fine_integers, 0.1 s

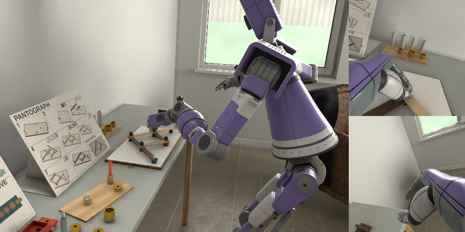R 394 -483 1001, 79 21 -58, 25 -97 0, 19, tips 15 23 124, 15 71 126, 7 44 74, -10 40 66. L 557 7 885, 39 -60 -70, -85 -53 -1, 0, tips 15 -39 125, 18 -50 125, 6 -43 73, -10 -41 64. Base. Camera -103 1367 1422, 36 -88 -30, -92 -39 4
39359,-48268,100107,-26668,-3364,-13822,1918,1508,2316,12420,1497,7096,12562,658,4373,7408,-984,3982,6580,55725,748,88537,22700,-12615,9707,0,1508,-3934,12473,1764,-5023,12516,625,-4315,7273,-1017,-4057,6449,0,0,0

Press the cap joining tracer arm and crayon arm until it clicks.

39459,-48294,100077,-26670,-3362,-13812,1867,1502,2326,12420,1458,7146,12488,654,4346,7350,-982,3982,6590,55501,649,86868,22805,-12602,9396,0,1606,-4897,12173,1860,-4181,12219,624,-4309,7131,-1016,-4100,6259,10,-14,-3
